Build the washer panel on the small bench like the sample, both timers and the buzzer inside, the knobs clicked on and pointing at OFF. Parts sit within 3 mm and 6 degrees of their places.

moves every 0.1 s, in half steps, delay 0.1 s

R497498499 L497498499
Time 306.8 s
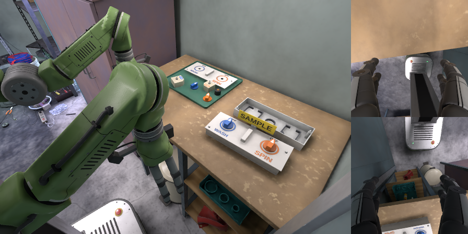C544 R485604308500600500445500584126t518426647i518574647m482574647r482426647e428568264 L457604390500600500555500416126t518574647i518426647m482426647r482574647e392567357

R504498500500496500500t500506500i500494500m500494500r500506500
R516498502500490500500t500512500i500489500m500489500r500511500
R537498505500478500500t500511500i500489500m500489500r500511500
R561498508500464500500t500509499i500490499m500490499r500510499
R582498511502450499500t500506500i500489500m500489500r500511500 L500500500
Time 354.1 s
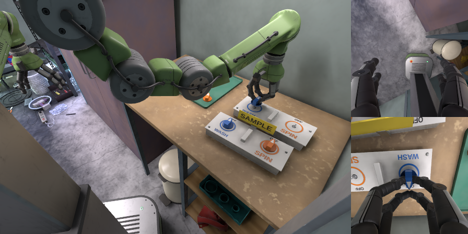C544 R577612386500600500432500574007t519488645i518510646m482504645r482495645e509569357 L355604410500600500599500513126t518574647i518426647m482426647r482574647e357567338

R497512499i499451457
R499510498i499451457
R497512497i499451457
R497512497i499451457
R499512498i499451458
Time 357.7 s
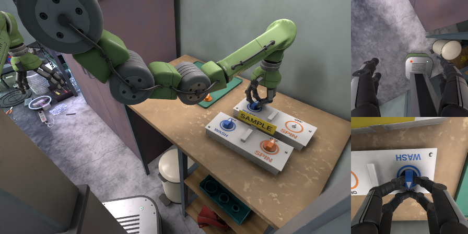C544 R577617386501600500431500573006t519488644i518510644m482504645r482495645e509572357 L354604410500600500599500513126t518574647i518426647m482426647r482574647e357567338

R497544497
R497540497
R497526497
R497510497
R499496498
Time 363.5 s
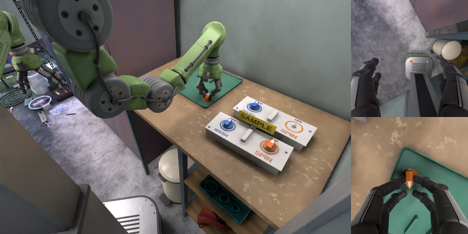C544 R534624413500600500406500535011t518487647i518514647m482512647r482488646e481583361 L355604410500600500599500513126t518574647i518426647m482426647r482574647e357567338

Rm500495500r500505500
Rm500495500r500505500
R499496498m500498500r500502500
R499482498t500515494i500478490m500480489r500520489
R504466494t500529483i500460474m500462471r500538471
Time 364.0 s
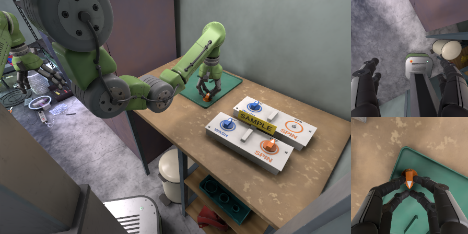C544 R534624413500600500406500535012t518486646i518514646m482507647r482493647e481582361 L355604410500600500599500513126t518574647i518426647m482426647r482574647e357567338

R521446479500504500500t500537474i500451459m500453455r500547456
R545434462501510502500i500452460m500454457
R570442442500514500500r500545458
R592458426500516500500t501535476
R600472420500518500500
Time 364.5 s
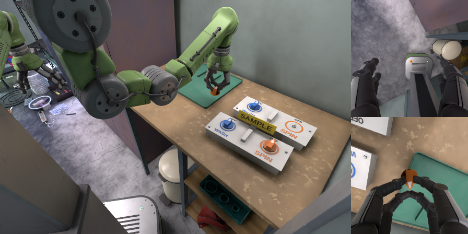C544 R545610404500600500409500542007t518489645i518512645m482504645r482496645e489573359 L355604410500600500599500513126t518574647i518426647m482426647r482574647e357567338

R601478417500520500500
R603482416499520498500
R601482417499520498500
R599480418499518498500
R599480418499518498500
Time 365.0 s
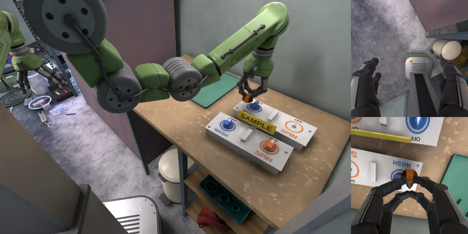C544 R573605382499600500419499558007t519489645i518512645m482504645r482496645e508565354 L355604410500600500599500513126t518574647i518426647m482426647r482574647e357567338

R601484417499520498500
R600488420499520498500
R590502427500518496500
R574516440500514496500
R545526462501508497500
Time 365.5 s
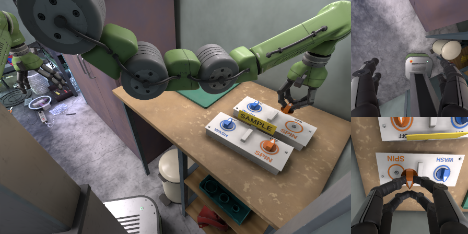C544 R599604362499600500429499571007t519489645i518512645m482504645r482496645e526555347 L355604410500600500599500513126t518574647i518426647m482426647r482574647e357567338

R518528486501504497500
R503526497
R498516501
R498508501t499534476i501451459
R498504501499500498500
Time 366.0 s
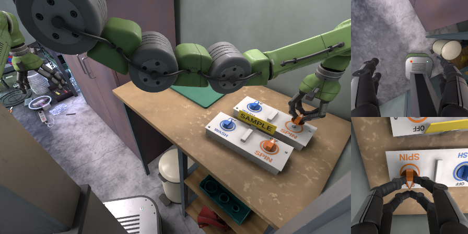C544 R604610359500600500431500573007t519489645i518512645m482504645r482496645e528555346 L355604410500600500599500513126t518574647i518426647m482426647r482574647e357567338

R497500499
hold
hold
hold
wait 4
R496506500500498500500
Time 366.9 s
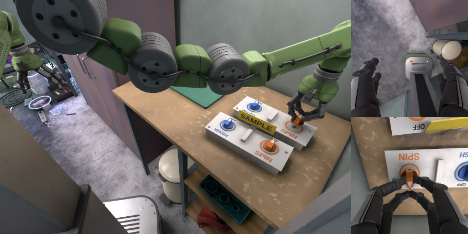C544 R604610359500600500431500573007t518489645i518512645m482504645r482496645e527556347 L355604410500600500599500513126t518574647i518426647m482426647r482574647e357567338

R496514500
R496516500500498500500
R498512496
R498512496
R497512497
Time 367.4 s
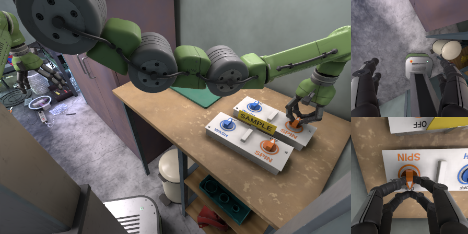C544 R603614359500600500430500572007t518489645i518512645m482504645r482496645e527557347 L355604410500600500599500513126t518574647i518426647m482426647r482574647e357567338

R497508499
hold
hold
R497510499
R497520499
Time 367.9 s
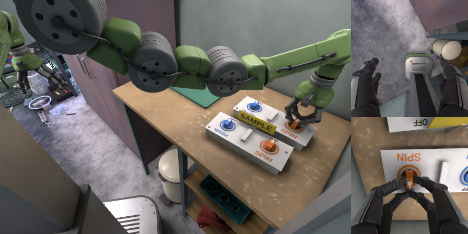C544 R603616359500600500430500572007t518489644i518512645m482504645r482496645e527558347 L355604410500600500599500513126t518574647i518426647m482426647r482574647e357567338

R497530497
R497538497
R497542499i500452461
R497546499
hold
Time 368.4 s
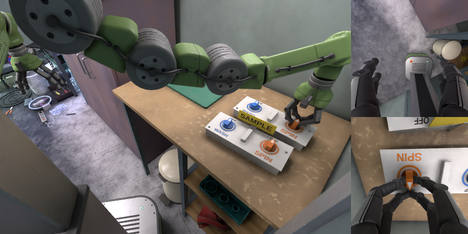C544 R604617359501600499430501572006t518490644i518512644m482504645r482496645e528557347 L354604410500600500599500513126t518574647i518426647m482426647r482574647e357567338

R496542500
R496530500
R496514500
R497498499
R497486497
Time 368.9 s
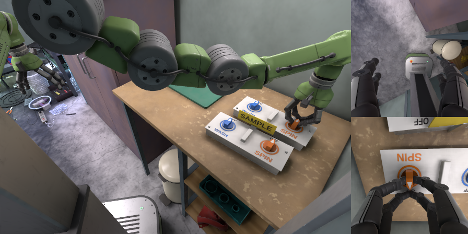C544 R603616359500600499430500572006t518490644i518512644m482504645r482496645e528557347 L355604410500600500599500513126t518574647i518426647m482426647r482574647e357567338

R497484497
hold
R495492498
hold
hold
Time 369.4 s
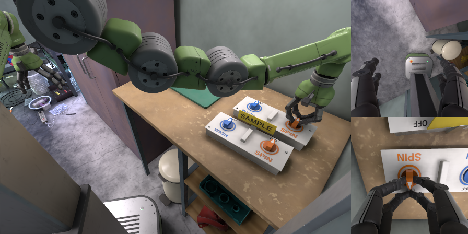C544 R603615359500600500430500572007t518490644i518512645m482504645r482496645e527558347 L355604410500600500599500513126t518574647i518426647m482426647r482574647e357567338

hold
hold
hold
hold
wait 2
R497502499
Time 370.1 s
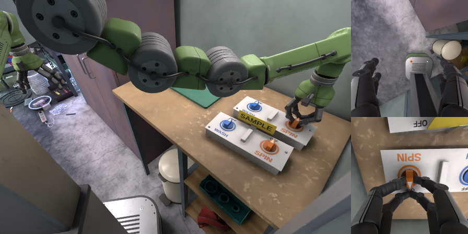C544 R603615359500600500430500572007t518490644i518512645m482504645r482496645e527558347 L355604410500600500599500513126t518574647i518426647m482426647r482574647e357567338

R497506499t500527484i500460473m500462471r500537471
R497504499t500510496i500484494m500485493r500515493
Rt500499500i500500501m500500501r500500501
Ri500501500m500501500r500499500
R497500497t500499499i500501499m500501499r500499499
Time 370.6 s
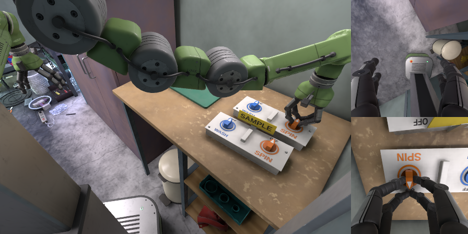C544 R603616359500600500430500572011t518487645i518514646m482507647r482493646e527558347 L355604410500600500599500513126t518574647i518426647m482426647r482574647e357567338

Rt500499499i500502499m500501499r500499499
Rt500495500i500506500m500506500r500494500
Rt500491501i500508501m500512500r500488500
Rt500493502i500505501m500512501r500489501
Rt500497502r500492501
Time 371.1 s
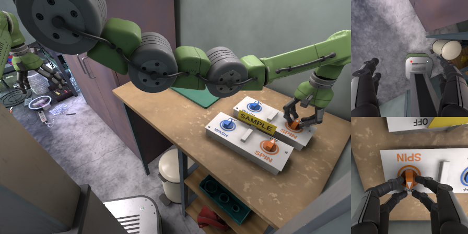C544 R603616359500600500430500572026t518478646i518521646m482517646r482483646e527558347 L355604410500600500599500513126t518574647i518426647m482426647r482574647e357567338

R498496496t501501501i500500501
R497486497
R494472496m500501500r500499500
R485450487r500499500
R473432475t500497500i500503500m500503500r500497500
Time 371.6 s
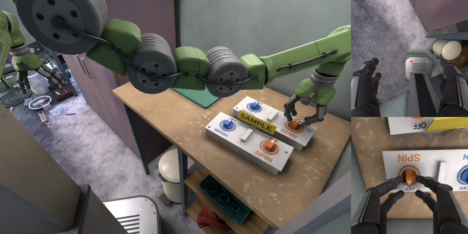C544 R602610358500600500430501572026t519479647i518521647m482521647r482480646e526558346 L355604410500600500599500513126t518574647i518426647m482426647r482574647e357567338

R455422459t500492500i500508500m500509500r500491500
R443420447t500487500i500513500m500514500r500486500
R443428447t500488500i500512500m500512500r500488500
R451440454
R465458465
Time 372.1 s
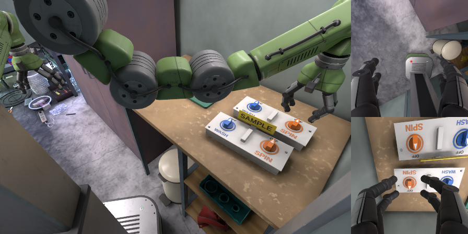C544 R590591346501600500430501572054t519465647i518534647m482534647r482466646e517556340 L355604410500600500599500513126t518574647i518426647m482426647r482574647e357567338

R478474479
R489490490r500499500
R496496495
hold
hold
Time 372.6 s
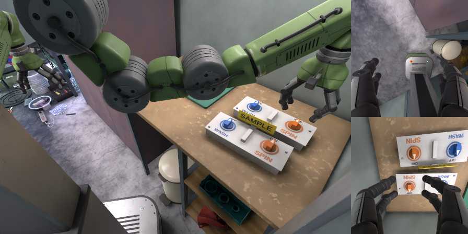C544 R587588344500600500430500572056t519464647i518536647m482535647r482464646e515553339 L355604410500600500599500513126t518574647i518426647m482426647r482574647e357567338

hold
hold
hold
hold
hold
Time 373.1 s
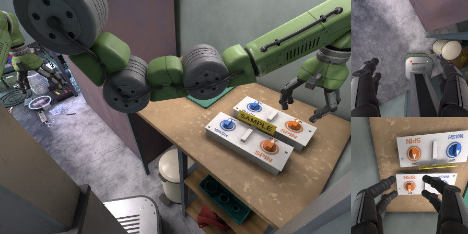C544 R587588344500600500430500572056t519464647i518536647m482535647r482464646e515553339 L355604410500600500599500513126t518574647i518426647m482426647r482574647e357567338

hold
hold
hold
hold
hold
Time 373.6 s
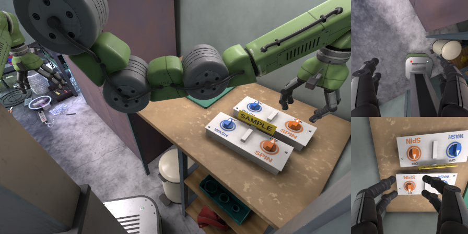C544 R587588344500600500430500572056t519464647i518536647m482535647r482464646e515553339 L355604410500600500599500513126t518574647i518426647m482426647r482574647e357567338

done
